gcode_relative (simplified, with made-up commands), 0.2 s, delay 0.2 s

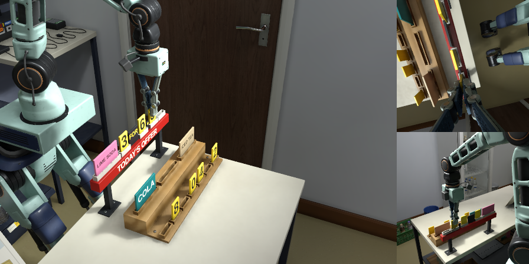R 398 46 181, 0 0 -100, -100 0 0, 4. Camera 933 -853 783, -33 77 -55, 92 40 1

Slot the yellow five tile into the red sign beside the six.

G91 G1 X0.0 Y-0.1 Z-0.5 A0.0 B0.0 C0.0 S16.0
